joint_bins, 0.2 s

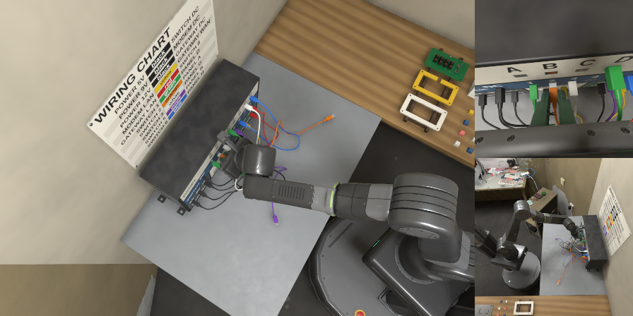R joints -30 44 73 -17 35 27, 694 256 899, 50 10 -86, 25 -97 3, 12. Torso joints 358. Base. Camera 437 434 1878, 23 -20 -95, -68 -73 -1

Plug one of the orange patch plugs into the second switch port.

128 130 124 128 130 127 1 128 128 128 128
